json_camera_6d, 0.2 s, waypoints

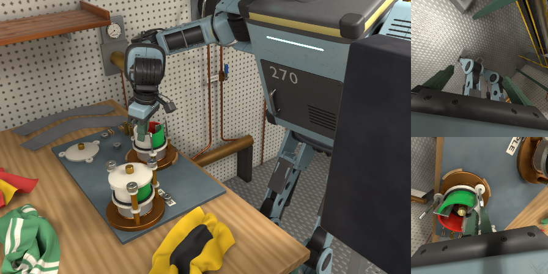R -185 -4 1134, -16 82 55, -31 49 -81, 7. L 389 254 1082, -24 75 62, -88 -43 18, 110. Base. Camera 1487, -3 -86 -51
{"right": {"position": [-0.185, -0.004, 1.134], "rotation": [0.937, 0.300, -0.180, -0.313, 0.490, -0.814], "gripper": 0.007}, "left": {"position": [0.389, 0.254, 1.082], "rotation": [-0.401, 0.505, -0.765, -0.885, -0.429, 0.180], "gripper": 0.110}, "base": [0.000, 0.000, 0.000]}

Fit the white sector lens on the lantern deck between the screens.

{"right": {"position": [-0.185, -0.005, 1.133], "rotation": [0.939, 0.297, -0.176, -0.308, 0.491, -0.815], "gripper": 0.016}, "left": {"position": [0.389, 0.253, 1.081], "rotation": [-0.401, 0.505, -0.765, -0.885, -0.429, 0.180], "gripper": 0.110}, "base": [0.000, 0.000, 0.000]}
